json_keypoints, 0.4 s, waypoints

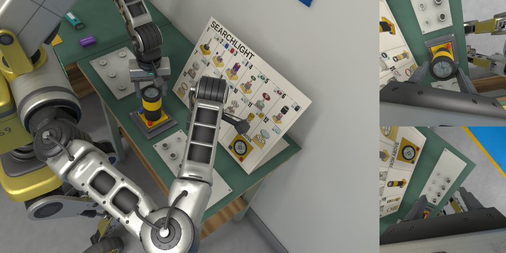R 353 -295 183, 0 0 -100, -62 -78 0, 80. L 326 -44 144, 0 0 -100, -93 36 0, 67. Base. Camera 89 -610 860, 32 46 -83, 87 -49 6
{"right": {"points": [353.0, -294.7, 302.7, 384.5, -255.6, 182.8, 322.1, -333.6, 182.6]}, "left": {"points": [325.8, -43.6, 264.3, 285.5, -27.9, 144.1, 366.7, -59.7, 144.4]}, "base": [0.0, 0.0, 0.000]}

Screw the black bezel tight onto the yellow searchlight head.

{"right": {"points": [353.0, -294.7, 302.6, 384.4, -255.6, 182.7, 322.1, -333.6, 182.5]}, "left": {"points": [325.6, -43.4, 264.2, 291.7, -28.0, 144.1, 360.1, -59.3, 144.3]}}
